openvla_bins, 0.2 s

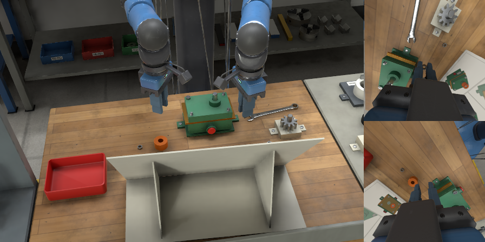R -60 -43 1096, 4 71 70, 39 -66 65, 22. L 173 -31 1084, 4 72 70, 35 64 -68, 12. Base. Camera 839, -4 -72 -70

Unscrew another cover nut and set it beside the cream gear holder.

156 111 144 128 128 128 60 146 141 126 132 182 180 0 128 128 128
